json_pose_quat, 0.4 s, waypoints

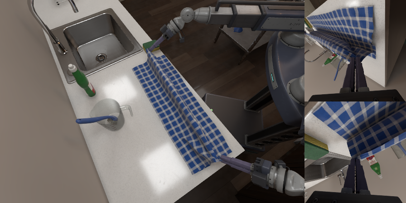R 776 38 1018, 65 47 -60, -23 87 44, 2. L 364 527 1018, 77 -21 -60, -33 67 -66, 2. Camera 604 637 1623, 13 -42 -90, -97 -25 -2
{"right": {"position": [0.776, 0.038, 1.018], "rotation": [0.369, -0.022, 0.894, 0.254], "gripper": 0.002}, "left": {"position": [0.364, 0.527, 1.018], "rotation": [0.363, -0.310, 0.839, -0.261], "gripper": 0.002}}

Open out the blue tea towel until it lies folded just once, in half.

{"right": {"position": [0.883, 0.129, 1.081], "rotation": [0.473, -0.017, 0.818, 0.327], "gripper": 0.001}, "left": {"position": [0.469, 0.621, 1.080], "rotation": [0.484, -0.285, 0.766, -0.312], "gripper": 0.003}}
